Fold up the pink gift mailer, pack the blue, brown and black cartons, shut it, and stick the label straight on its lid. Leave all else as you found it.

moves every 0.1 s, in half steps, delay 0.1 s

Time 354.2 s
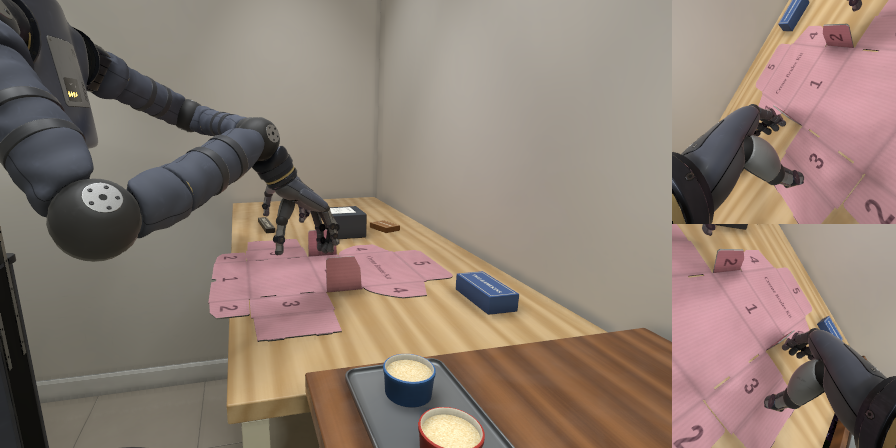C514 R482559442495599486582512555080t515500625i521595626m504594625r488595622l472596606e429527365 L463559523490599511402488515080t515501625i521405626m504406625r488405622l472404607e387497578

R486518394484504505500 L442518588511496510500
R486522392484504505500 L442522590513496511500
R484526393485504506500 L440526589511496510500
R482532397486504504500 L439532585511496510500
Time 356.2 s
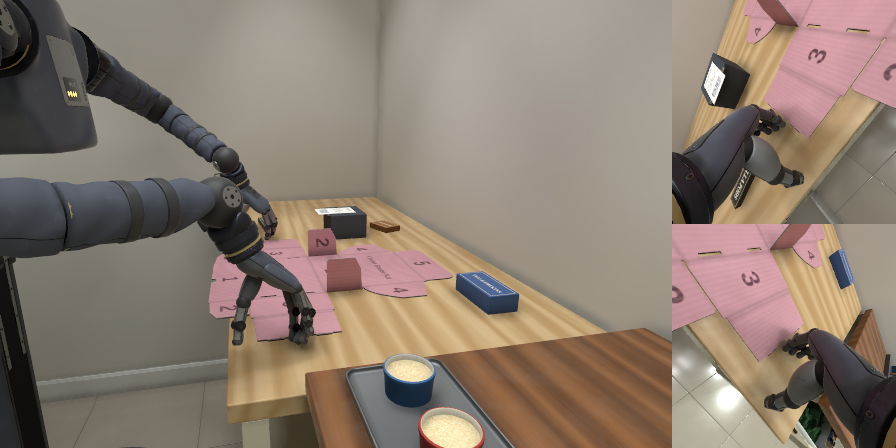C514 R473582402491595471584523549079t515500625i519593626m504594625r488595622l472596606e411519339 L438582555479595522403477507079t515501625i519407626m504406625r488405622l472404607e365493586

R496510511511500506500i503503499e503496497 L502508488489500501500i502497499
R496510505518500508500 L500508494479502499500i503496500
R496510501515500507500i504504499 L498508499484502499500
R497508503i504504500 L499506497491500501500i504495500
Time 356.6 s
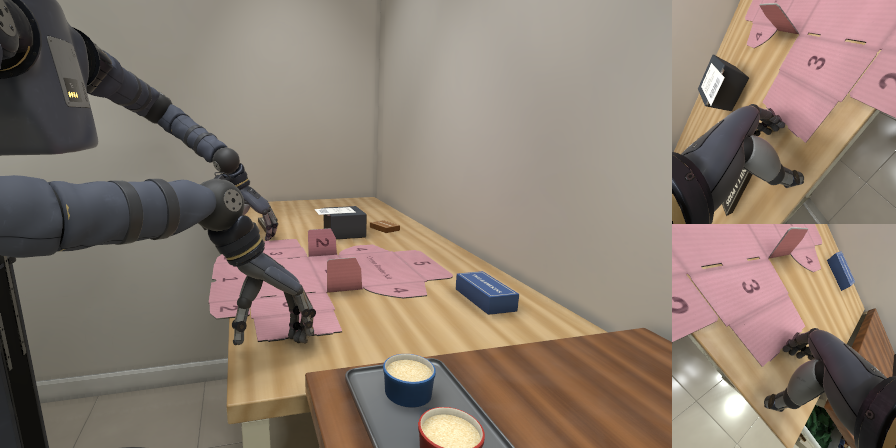C514 R473582403489597480584520551079t515500625i519592625m504594625r488595622l472596606e410517337 L439582554482597513402480509079t515501625i519408625m504406625r488405622l472404607e363492586

R497504503511498506500i505504500 L499504496487500500500
R499502504518498508500i505504500 L499502496480502497500i505495500
R496498505523498506500i505505500 L499496496477504494500
R494490504526498505500i506506500 L500490494475504492500i506494500
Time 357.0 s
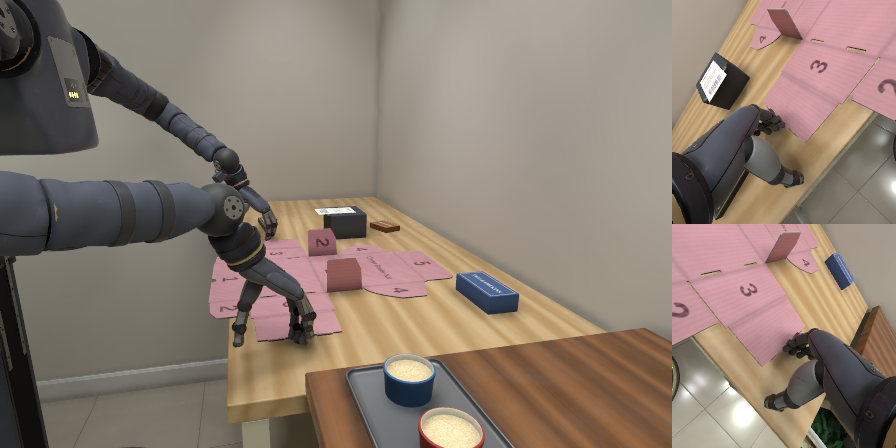C514 R473582403486599490584517552078t515500625i519592625m504594625r488595622l472596606e408515335 L438582554484599502402484511079t515501625i519408626m504406625r488405622l472404607e361490587

R494484504531498502500 L498484493472502488500i506494499
R496480505534498499500i507507499 L497480490469502485500i507493499
R495476509532498498500i507507499 L499476489472502484500
R494472513528498497500 L503472486476502483500i508493499
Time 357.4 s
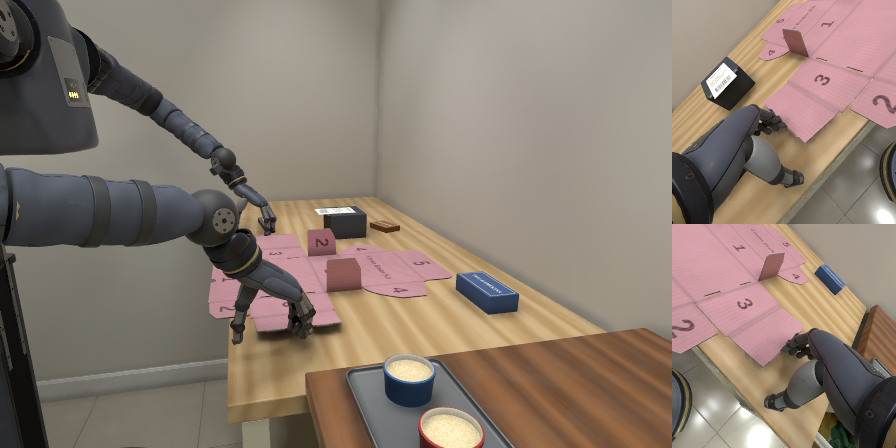C514 R473578403487598511584505554078t515500625i519592626m504594625r488595622l472596606e405509329 L438579554493598484401495512079t515501625i519408626m504406625r488405622l472404607e355486588

R492474518525498496500i508508499 L505472480480502485500i508492499
R490478522522498497500 L505476474481502487500
R490480528520498498500 L507478468484502490500i506492498
R491480533515498499500i505506499 L507480467487502494500i505494498
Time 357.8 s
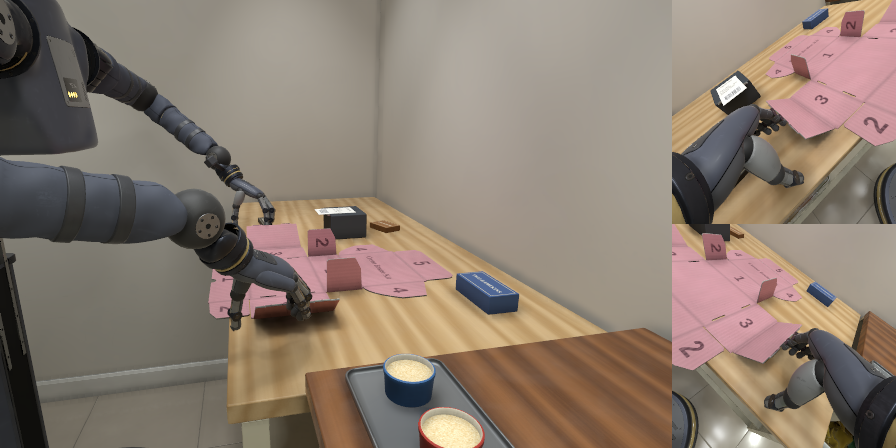C514 R472573407490596527585494553081t515500625i525598625m504594625r488595622l472596606e403505327 L439573550502596472401506511082t515501625i525402625m504406625r488405622l472404607e353483589

R492480535i503502499 L510480465
R491480539i502501499 L508480458i502499500
R489480545496498501500i501499500 L510480453504500501500i501501501
R490482549492498499500i500498500 L510482451508500503500i500503501
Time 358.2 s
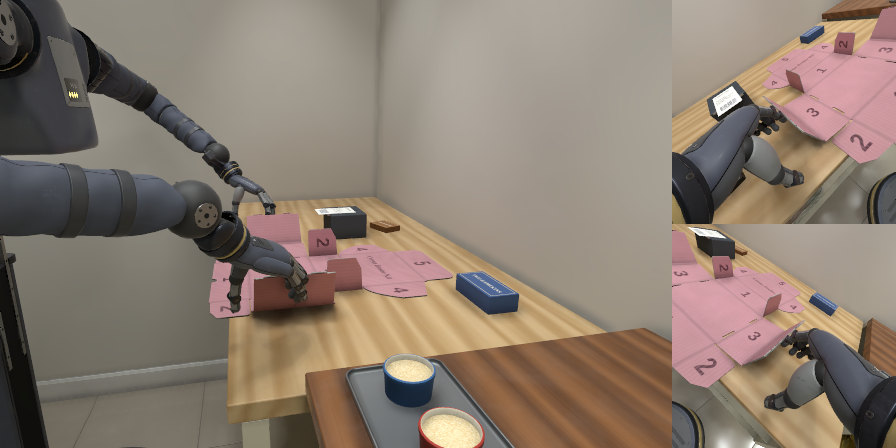C514 R470569415490595529584493553082t515500625i527599624m504594625r488595622l472596606e403508329 L440569542504595470401507511083t515501625i526400624m504406625r488405622l472404607e353484589

R490486549488500498500i499497501 L512486451512502502500i499504501
R490488547488500498500i498498501 L512488453512502502500i498503500
R490492541488500498500i498498501 L510492459512500502500i498502500
R492494531491498497500i498499500 L508494469510500501500i498501500
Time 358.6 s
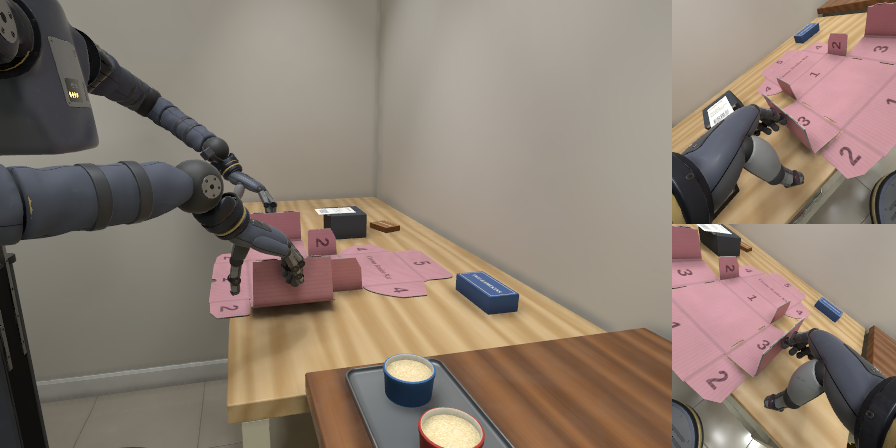C514 R468566424492597521584496553080t515500625i523595626m504594625r488595622l472596606e405517335 L443566533502598478401505512080t515501625i523405625m504406625r488405622l472404607e356489588

R494496517494498498500i498499500 L504496482i498500500
R498498506
Ri499501500 Li499499500
Ri500501499 Li500499500
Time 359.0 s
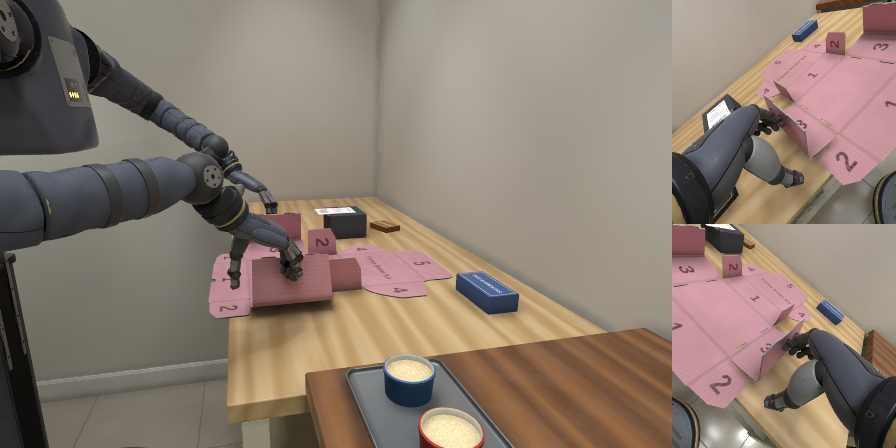C514 R467566426492598518584496554079t515500625i520593626m504594625r488595622l472596606e406519337 L443566531502598480401504512079t515501625i520406625m504406625r488405622l472404607e358490587

Li501499500
hold
R500498500i501502500 L501498498
R496478501499500497500i502502500 L506476496502510501500i502498500
R492456506498502495500 L511450491504520499500
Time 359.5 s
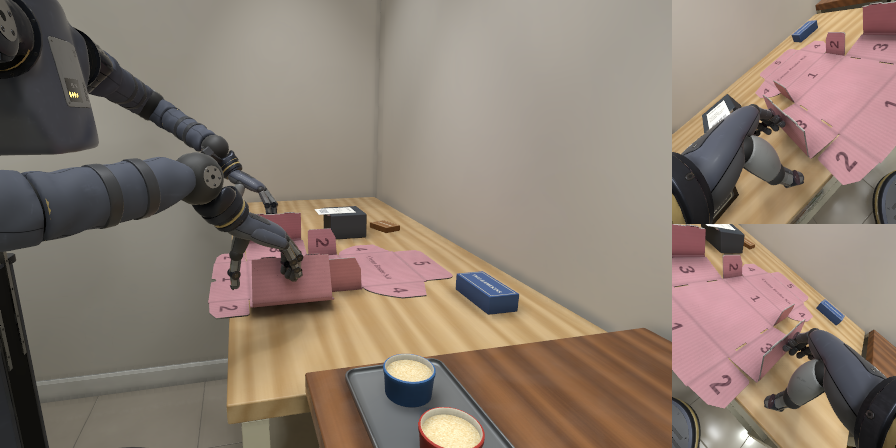C514 R467566426492598518584497554079t515500625i520594625m504594625r488595622l472596606e406518336 L443565531501598480401504512079t515501625i520407625m504406625r488405622l472404607e358489588

R479458518495506490500 L518456485505528498500i502498500
R469476530493508485500 L522478478506536496500e534492499
R461492540493510485500 L526494473506538496500
R461498540493510483500 L528496474505538498500
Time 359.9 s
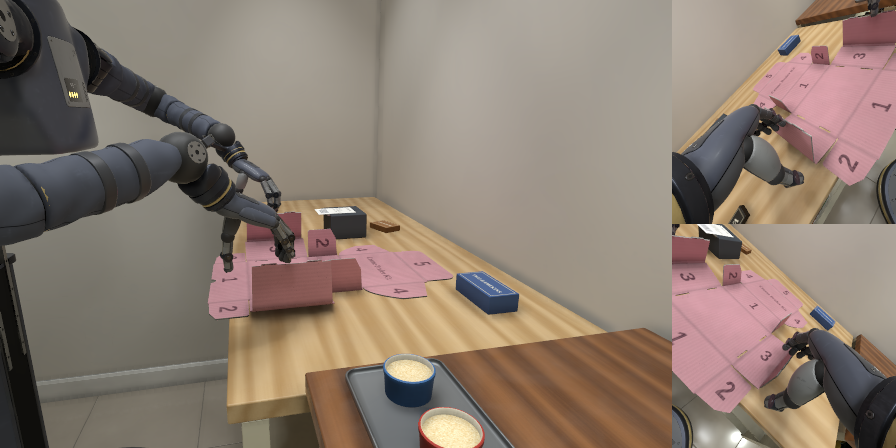C514 R463558430502599514586491550080t515500625i522595625m504594625r488595622l472596606e404523340 L447558527500599484406505534080t515501625i522405625m504406625r488405622l472404607e364487588

R461500540494510481500i499499501 L526498473505538498500i499501500
R464502538496510482500 L526498473506538496500
R464508536498510480500 L525498475506538496500
R464512536501510479500 L525498475506538496500
